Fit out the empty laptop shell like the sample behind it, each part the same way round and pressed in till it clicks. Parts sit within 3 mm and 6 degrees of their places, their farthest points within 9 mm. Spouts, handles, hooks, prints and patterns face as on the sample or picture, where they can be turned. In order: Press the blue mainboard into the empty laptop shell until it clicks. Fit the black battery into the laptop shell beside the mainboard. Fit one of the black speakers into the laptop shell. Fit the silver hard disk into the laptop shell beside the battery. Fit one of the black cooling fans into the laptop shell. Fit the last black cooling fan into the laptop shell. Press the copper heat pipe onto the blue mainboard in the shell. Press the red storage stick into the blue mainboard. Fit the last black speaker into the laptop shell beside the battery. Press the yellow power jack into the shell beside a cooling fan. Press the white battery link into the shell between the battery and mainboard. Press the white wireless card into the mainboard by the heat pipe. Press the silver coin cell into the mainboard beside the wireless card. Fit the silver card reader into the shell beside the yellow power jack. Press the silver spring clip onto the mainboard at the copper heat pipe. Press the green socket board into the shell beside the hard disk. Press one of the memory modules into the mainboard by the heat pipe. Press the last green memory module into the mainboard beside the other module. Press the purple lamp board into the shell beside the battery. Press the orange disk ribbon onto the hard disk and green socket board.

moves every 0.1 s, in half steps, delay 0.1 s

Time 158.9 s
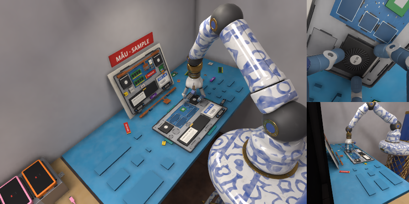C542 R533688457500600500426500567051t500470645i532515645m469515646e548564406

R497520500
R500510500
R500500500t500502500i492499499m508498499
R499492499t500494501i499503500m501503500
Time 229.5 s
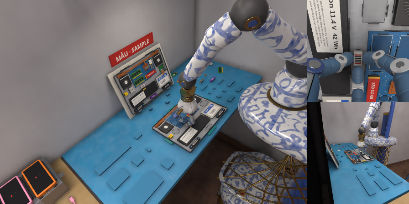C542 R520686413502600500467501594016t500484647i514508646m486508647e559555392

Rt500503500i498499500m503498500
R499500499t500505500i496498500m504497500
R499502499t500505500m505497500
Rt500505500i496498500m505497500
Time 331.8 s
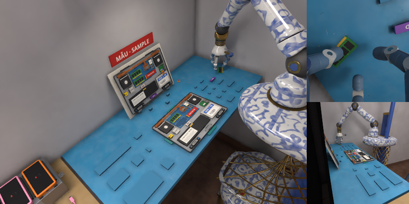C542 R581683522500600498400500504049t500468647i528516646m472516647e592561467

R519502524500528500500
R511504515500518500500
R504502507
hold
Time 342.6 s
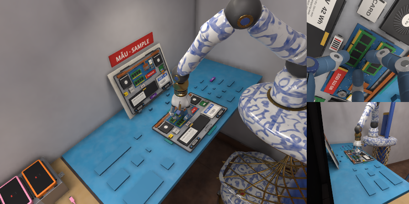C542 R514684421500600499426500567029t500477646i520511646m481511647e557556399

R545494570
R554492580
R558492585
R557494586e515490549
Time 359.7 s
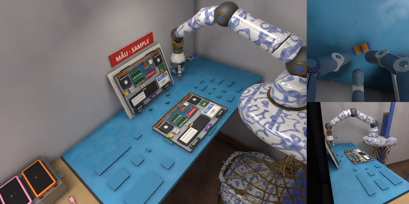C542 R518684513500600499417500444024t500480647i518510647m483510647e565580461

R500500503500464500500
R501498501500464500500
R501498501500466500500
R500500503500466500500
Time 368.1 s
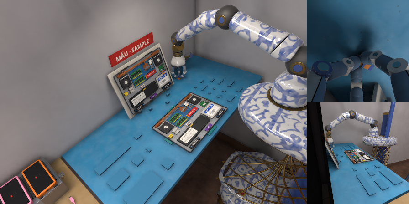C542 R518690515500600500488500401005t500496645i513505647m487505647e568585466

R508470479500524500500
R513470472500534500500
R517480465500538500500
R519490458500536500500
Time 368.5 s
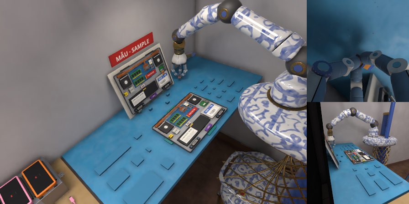C542 R520684511500600500471500404005t500496645i513505647m487504647e569577463

R520494454499536499500
R520494454499538499500
R520496454500538500500
R520496454500536500500
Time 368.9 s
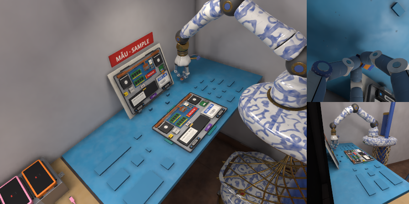C542 R524682501500600500445500416005t500496645i513505647m487504647e569568457

R520496454499536499500
R520496454499536499500
R519498456500536500500
R520498454500536500500
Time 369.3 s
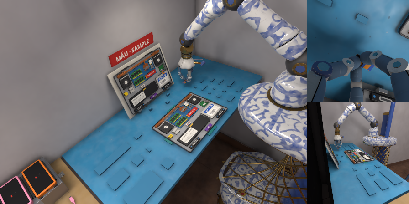C542 R528681491500600500424500435005t500496645i513505647m487504647e569561450

R519498453499536499500
R520498454499538499500
R520500454500538500500
R520500454500536500500
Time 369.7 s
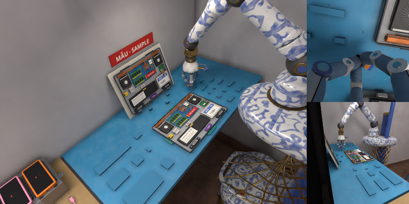C542 R533681481500600500409501458005t500496645i513505647m487504647e569556443

R519500456497536500500
R519500456497536500500e496486466
R520500454499536499500e496486463
R520502454500536500500
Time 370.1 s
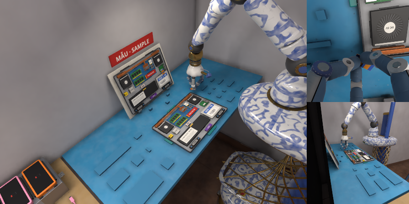C542 R537681471500600500401500485005t500496645i513505647m487504647e569552436

R520502454500538500500
R520502454499538499500
R520504454499536499500
R519504456500536500500
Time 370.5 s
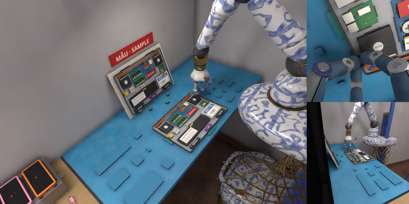C542 R542681461501600500401501514005t500496645i513505647m487504647e569549430

R519504456500536500500
R520504454499536499500
R520504454499536499500
R519504456499536501500
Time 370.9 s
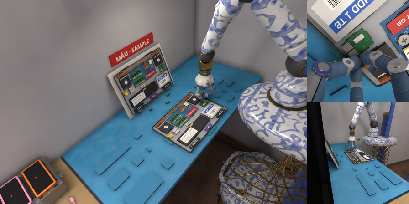C542 R546682451501600500408501540005t500496645i513505647m487504647e569547424

R517508463499536501500
R514512471499536499500
R510512478499528499500
R506508486500518500500
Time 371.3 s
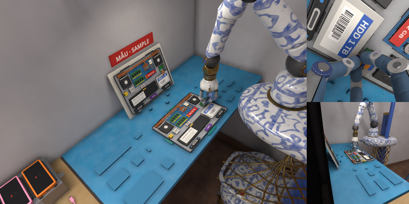C542 R550684443501600499423501564005t500496645i513505647m487504647e569546420

hold
R501502499
hold
hold
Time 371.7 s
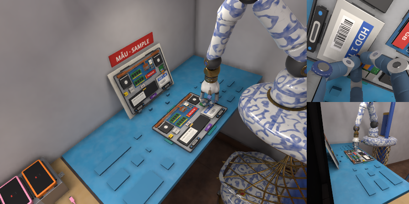C542 R551685441501600499428501570005t500496645i513505647m487504647e568546420

R499502501501496501500
R500506503503492503500
R501508501
R501506501
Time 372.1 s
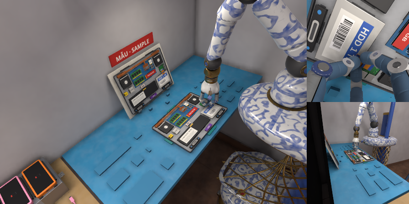C542 R551686441500600500426500568005t500496645i513505647m487504647e568546421

R500504500500498500500
R500504500i493498497
Rt500496501i495500498m505501498
Rt500490501i501503499m499504499
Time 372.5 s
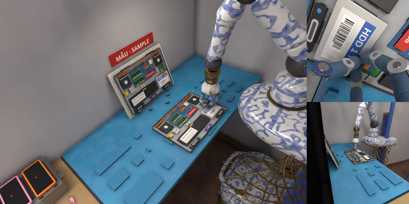C542 R551687441499600500425499567004t500496645i512505646m488504647e568547422

Rt500486501i505505500m495506500
Rt500489501i506505501m495506501
Ri505504501m495505501
Ri502501501m498502501
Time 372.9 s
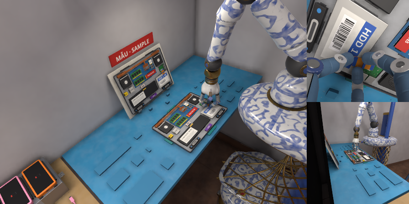C542 R551687441499600500425499567018t500483646i515508646m485508646e568547422

R500498500m499500500
hold
R500492500
R500486500t500502500i497498500m503498500
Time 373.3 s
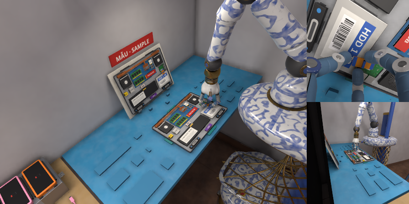C542 R551687441499600500425499567023t500481646i517510647m483510647e568547422

R500490500500494500500t500505500i496498500m504498500
R497498500500486500500t500501500i498499499m501500499
R493500501500476500500t500504498i494497497m505497497
R493500501499468499500t500502500i498499500m502499500
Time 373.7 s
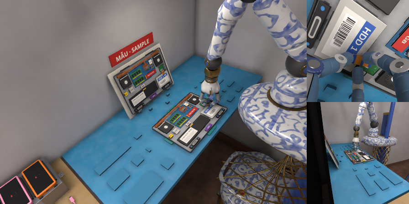C542 R550686441499600500421499561017t500483646i514508646m486508646e569546421

R493500501499464499500t500502499i497498499m503498499
R493500501500464500500t500502499i496498498m503498498
R493498501500464500500t500503499m504498498
R493498501499466499500
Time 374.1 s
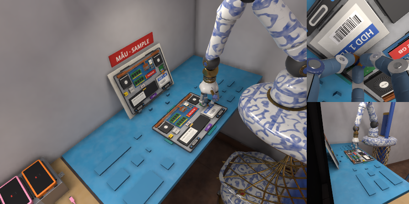C542 R549686442500600499407500538008t500487645i509505645m490506644e569546423

R494502503500474497500
R496504501501484499500
R497502500500492500500t500497502i505503503m496502503
hold
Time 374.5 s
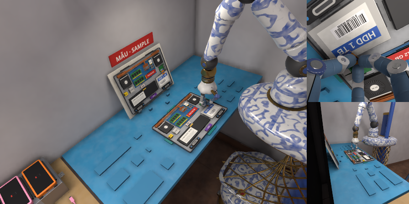C542 R547686442501600499402501521004t500488645i508505644m492505644e569547423

hold
hold
R501500499500486500500
R503502500500470500500
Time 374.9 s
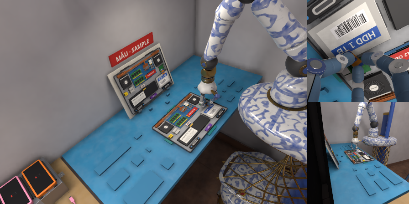C542 R547686442501600499402501519012t500486647i513507647m488507647e569547423

R501504499500464500500
R501504499500466500500
R501504499500478500500
R500504500500494500500
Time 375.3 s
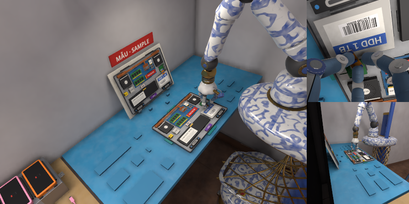C542 R548687442501600499400501494013t500486647i513507647m488507647e569547425

R500504500500514500500
R499502501500530500500e492502491
R499502501500538500500
R499502501500536500500
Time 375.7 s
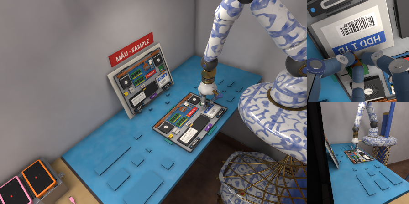C542 R548687442501600499400501507012t500486647i513507647m488507646e568547425

R500504500500522500500
R500506500m498500500
R500512500m498500501
R500518500
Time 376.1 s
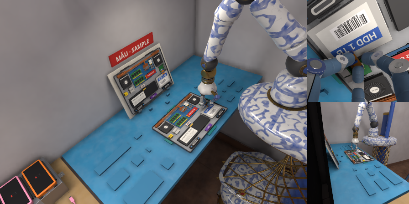C542 R548687442501600500402501520012t500486646i513507647m488507646e567548424

R500522500
R500526500
Rt500498501
Rt500502499i494496497m503497498
R499518501499500501500t500509496i486492492m511492494
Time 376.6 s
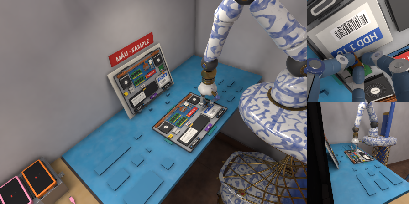C542 R548688442501600500402501521012t500487645i513508646m488508645e567548424

R500510500t500512494i483490489m515490491
R494498500t500507498i492495495m508494496
R497488500t500497502i503502501m499500501
R500482500t500492504i509505504m493505504
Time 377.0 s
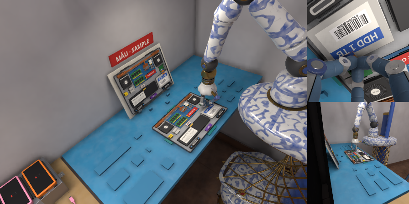C542 R548688442501600499402501521000t500492643i505503642m493503643e567548424

R500486500
R500492500t500495502i506504503
hold
hold
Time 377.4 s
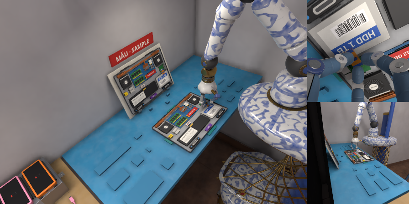C542 R547685442500600499402501520014t500484646i513507646m487508646e569546423

hold
R500494500
R500488500t500497500i503502500m497502500
R507480505t500492500i508504500m492504500
R515474511t500487500i512507500m488507500
